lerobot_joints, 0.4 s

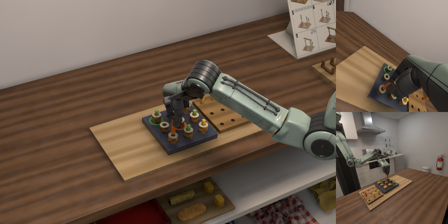R joints -41 10 104 -26 -87 43, 530 292 115, 0 0 -100, 99 -11 0, 0, tips 19 43 149, 22 67 151, 8 53 80, -13 50 71. Torso joints 744. Camera -551 975 1174, 66 -41 -63, -50 -87 3
{"j1.pos": -41.3, "j2.pos": 9.7, "j3.pos": 103.7, "j4.pos": -26.4, "j5.pos": -87.1, "j6.pos": 42.8, "grip.pos": 0, "thumb_x.pos": 19.3, "thumb_y.pos": 42.7, "thumb_z.pos": 148.5, "index_x.pos": 21.7, "index_y.pos": 67.1, "index_z.pos": 150.6, "middle_x.pos": 8.1, "middle_y.pos": 53.2, "middle_z.pos": 80.0, "ring_x.pos": -13.1, "ring_y.pos": 49.8, "ring_z.pos": 71.4, "t1.pos": 743.9}

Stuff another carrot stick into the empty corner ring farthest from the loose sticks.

{"j1.pos": -41.4, "j2.pos": 8.8, "j3.pos": 100.8, "j4.pos": -26.6, "j5.pos": -83.6, "j6.pos": 44.6, "grip.pos": 0, "thumb_x.pos": 20.3, "thumb_y.pos": 49.2, "thumb_z.pos": 146.8, "index_x.pos": 22.8, "index_y.pos": 60.4, "index_z.pos": 148.6, "middle_x.pos": 8.1, "middle_y.pos": 53.2, "middle_z.pos": 79.8, "ring_x.pos": -13.1, "ring_y.pos": 49.3, "ring_z.pos": 72.2, "t1.pos": 743.9}
